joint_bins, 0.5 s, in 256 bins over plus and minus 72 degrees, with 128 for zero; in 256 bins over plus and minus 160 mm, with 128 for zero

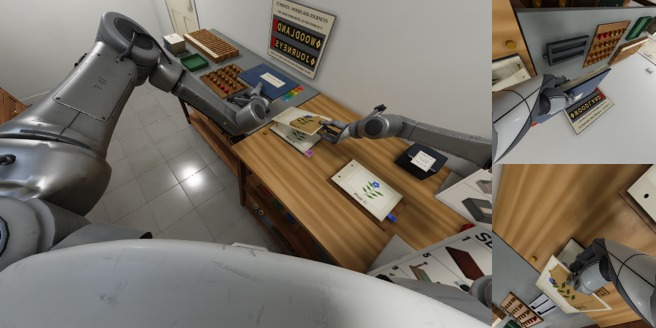R joints 55 67 -76 87 -84 26 -31, 705 -233 995, 64 74 -20, -2 -25 -97, 0, tips 17 43 133, 24 57 135, 5 54 135, -12 51 131. L joints 89 35 -120 99 -9 -73 -48, 768 43 1147, 87 -15 47, -48 1 88, 30, tips 26 -86 118, 33 -127 126, 6 -135 133, -21 -128 127. Torso joints 827. Base. Head 9 57. Camera 127 9 1512, 53 9 -84, 16 -99 0

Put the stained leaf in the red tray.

127 133 128 133 127 128 129 1 128 128 129 128 128 128 128 128 128 128 128 128 128 128 128 128 128 128 128 36 128 128 128 128 128 128 128 128 128 128 128 128 128 128 128 128 128 128
